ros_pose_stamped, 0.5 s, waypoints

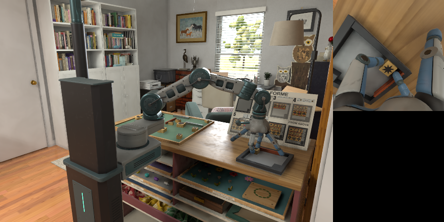R 443 -456 29, 3 2 -100, 100 -9 3, 40, tips 0 -30 157, 120 0 142, 0 30 157, -120 0 141. Base. Camera -655 -724 500, 78 57 -26, 59 -81 -1
pose: {position: {x: 0.4431, y: -0.4558, z: 0.0287}, orientation: {x: 0.739, y: 0.673, z: 0.019, w: 0.003}}
gripper: {position: 0.0403}
thumb: {thumb_x: 0.0000, thumb_y: -0.0296, thumb_z: 0.1572}
index: {index_x: 0.1201, index_y: 0.0000, index_z: 0.1417}
middle: {middle_x: 0.0000, middle_y: 0.0298, middle_z: 0.1575}
ring: {ring_x: -0.1201, ring_y: 0.0000, ring_z: 0.1415}
base: {forward: 0.0000, left: 0.0000, turn_left: 0.000}

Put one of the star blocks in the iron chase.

pose: {position: {x: 0.4543, y: -0.4588, z: 0.0388}, orientation: {x: 0.724, y: 0.669, z: 0.116, w: 0.125}}
gripper: {position: 0.0408}
thumb: {thumb_x: 0.0000, thumb_y: -0.0300, thumb_z: 0.1573}
index: {index_x: 0.1238, index_y: 0.0000, index_z: 0.1383}
middle: {middle_x: 0.0000, middle_y: 0.0295, middle_z: 0.1574}
ring: {ring_x: -0.1242, ring_y: 0.0000, ring_z: 0.1378}
base: {forward: 0.0001, left: 0.0000, turn_left: 0.000}
